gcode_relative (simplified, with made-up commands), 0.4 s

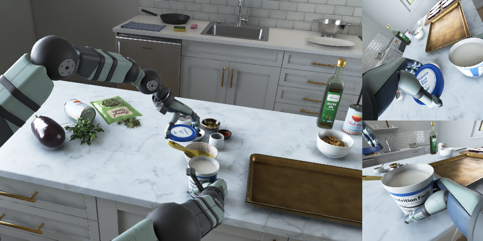R 656 162 35, 0 83 -56, 100 -1 0, 75, tips 12 -7 104, 17 83 106, 3 78 105, -10 76 102. L 654 287 154, 3 -8 -100, -100 7 -4, 81, tips 13 14 101, 18 -90 104, 3 -91 105, -11 -89 102. Camera 170 -467 673, 47 75 -47, 86 -51 4

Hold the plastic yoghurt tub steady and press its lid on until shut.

T1 G91 G1 X0.0 Y0.0 Z0.0 A0.0 B0.0 C0.0 S60.7
T2 G91 G1 X0.3 Y-81.9 Z-1.6 A-0.2 B0.4 C-15.8 S77.5
